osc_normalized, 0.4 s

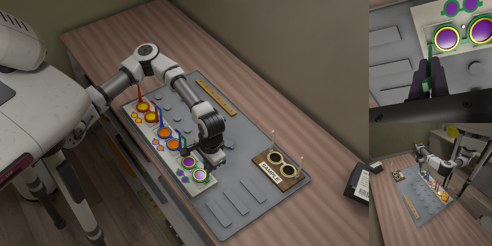R 470 -393 111, 0 0 -100, 33 95 0, 5. Base. Camera -111 -735 1134, 52 39 -76, 59 -81 -1

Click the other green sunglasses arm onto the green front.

[0.001, -0.002, -0.036, 0.000, 0.000, 0.000, 1.00, 0.000, 0.000, 0.000]
